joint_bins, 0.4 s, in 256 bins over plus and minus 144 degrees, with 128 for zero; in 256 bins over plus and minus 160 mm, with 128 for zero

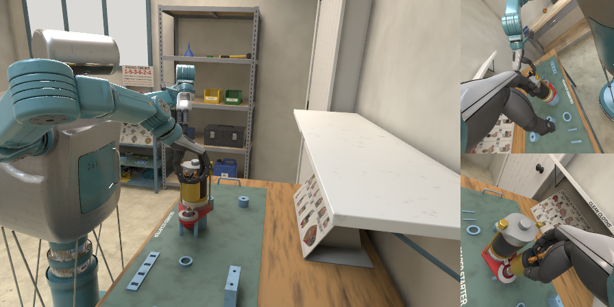R joints 132 34 -112 122 77 -52 62, 470 -52 1005, 1 0 -100, 82 57 1, 42, tips 15 18 124, 24 75 125, 5 75 125. L joints 107 65 -64 128 114 -76 -2, 374 172 1088, 0 0 -100, -33 94 0, 71, tips 16 -4 124, 24 -90 125, 7 -90 125. Torso joints 239. Base. Camera 689 -817 1327, -13 95 -30, 99 15 4

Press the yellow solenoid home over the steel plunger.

128 128 127 129 126 129 130 71 128 128 128 128 128 128 128 128 128 128 128 128 128 128 128 128 189 128 128 128 128 128 128 128 128 128 129 128 128 128
